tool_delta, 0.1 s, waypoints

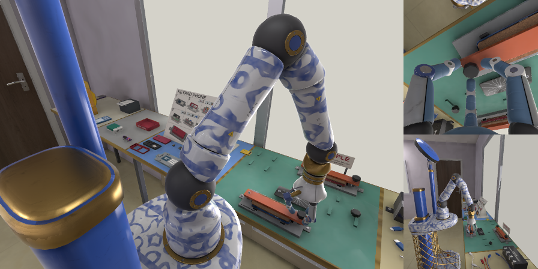R 315 567 477, 0 100 0, 9 0 100, 41, tips 0 -28 147, 25 14 147, -24 14 146. Base. Camera 623, -1 48 88, 100 3 0

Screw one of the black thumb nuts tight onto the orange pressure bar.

R500500500500500469500m500500500 B500500500
